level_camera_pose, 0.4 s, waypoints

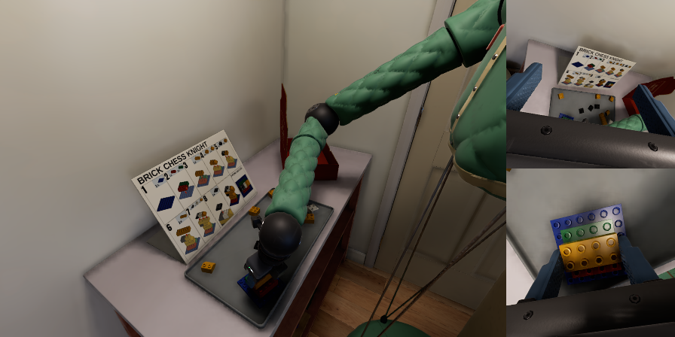R 0 568 421, -20 95 25, 77 0 63, 62. L -231 -35 276, -33 64 70, 61 -42 67, 110. Camera 1437, -2 50 87, 100 4 0
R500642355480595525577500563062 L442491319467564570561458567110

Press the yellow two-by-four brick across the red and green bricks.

R500645355480595524577500564053
